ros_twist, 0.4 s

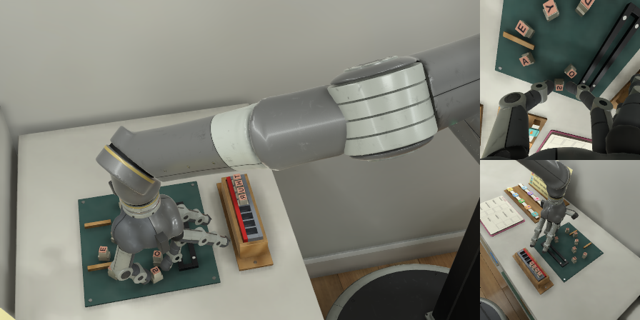R 660 -100 38, -3 -1 -100, -96 -26 4, 21, tips 0 -23 176, 30 124 157, 0 21 178, -30 124 157. Camera 749 579 1001, -24 -65 -72, -94 33 1

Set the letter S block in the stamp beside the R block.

twist: {linear: {x: 0.000, y: 0.000, z: 0.000}, angular: {x: 0.00, y: 0.00, z: 0.00}}
gripper: {position: 0.000}
thumb: {thumb_x: 0.000, thumb_y: 0.014, thumb_z: 0.000}
index: {index_x: 0.000, index_y: 0.000, index_z: 0.000}
middle: {middle_x: 0.000, middle_y: -0.020, middle_z: -0.001}
ring: {ring_x: 0.000, ring_y: -0.003, ring_z: 0.002}
